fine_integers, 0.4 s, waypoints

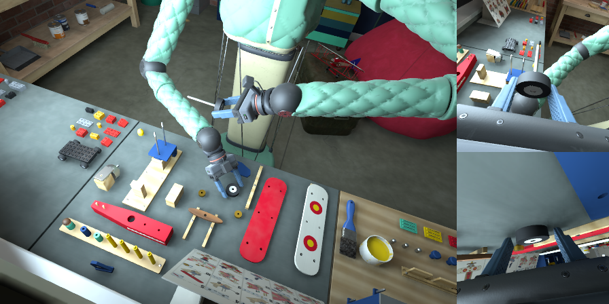R 595 102 17, 37 64 -67, -87 50 0, 69. L 520 2 321, 0 -87 -49, -100 1 0, 50. Base. Camera 1080 187 854, -60 -15 -78, -35 93 9
59500,10182,1724,-11844,20455,5247,6944,52035,201,32079,15701,-15804,9197,5008,0,0,0

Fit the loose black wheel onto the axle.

59485,10147,1702,-11845,20454,5244,4033,52040,217,32092,15713,-15815,9189,4019,21,5,0
